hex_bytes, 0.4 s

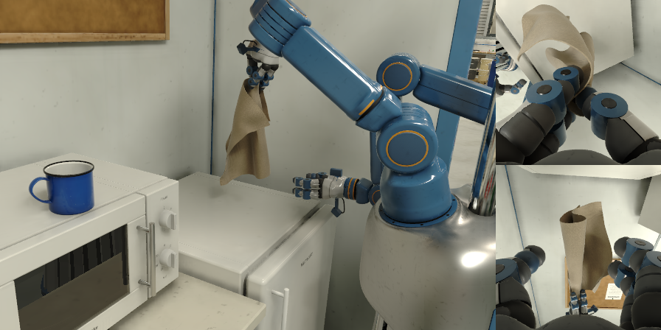R 188 430 1196, -87 7 49, -49 0 -87, 70, tips 0 -47 116, 15 46 118, -15 45 118. L 32 161 1272, -17 97 17, -66 -24 71, 0, tips 0 3 115, 20 -4 117, -17 -9 120. Camera 1426, 1 31 95, 100 -5 0

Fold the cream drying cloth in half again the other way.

7FD7E47FC82382091536780079E8008008678008008678007E48258178367F18ECFFF800800800800800800800800800
